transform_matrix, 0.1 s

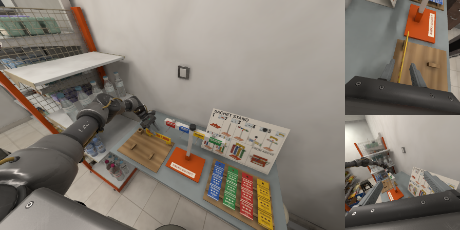R 428 -404 447, 61 79 -7, 79 -61 -3, 110. L 634 306 103, -11 -61 -78, -98 17 0, 40. Base. Head 17 40. Camera 131 26 734, 73 23 -64, 30 -95 0
right matrix: 0.063 0.792 0.607 0.428 0.039 -0.610 0.791 -0.404 0.997 -0.026 -0.070 0.447; gripper: 0.110
left matrix: -0.134 -0.985 -0.112 0.634 -0.773 0.175 -0.610 0.306 0.620 0.005 -0.784 0.103; gripper: 0.040
base: 0.000 0.000 0.000
head: 0.304 0.700

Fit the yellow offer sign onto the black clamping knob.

right matrix: 0.063 0.792 0.607 0.428 0.039 -0.610 0.791 -0.405 0.997 -0.026 -0.070 0.447
left matrix: -0.134 -0.985 -0.110 0.632 -0.774 0.173 -0.610 0.293 0.619 0.004 -0.785 0.086; gripper: 0.000
